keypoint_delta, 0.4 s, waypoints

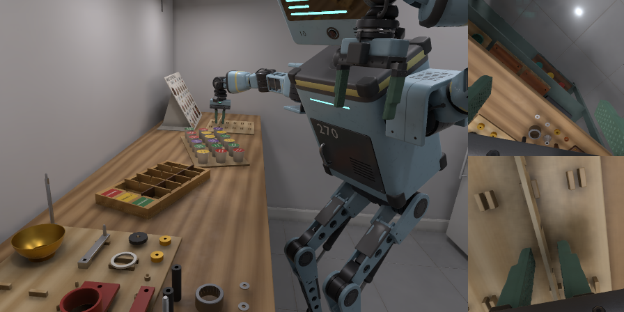R -59 392 1784, 0 100 -1, -100 0 5, 26. L 249 93 619, 0 100 0, 45 0 -89, 110. Base. Camera 421, 2 31 95, 100 -5 0

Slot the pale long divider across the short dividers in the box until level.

R500500500474500501526500499 L500500500 B500500500
